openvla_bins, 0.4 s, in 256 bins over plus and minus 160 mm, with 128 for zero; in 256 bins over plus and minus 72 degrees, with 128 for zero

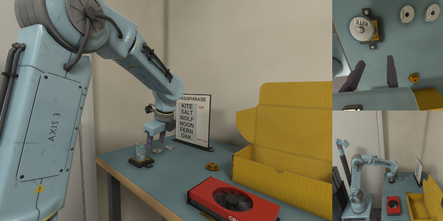R -20 107 602, -13 91 39, 61 -23 75, 53. Base. Camera 1125, 1 -99 -12

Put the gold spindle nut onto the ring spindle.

180 134 120 128 63 107 174 128 128 128
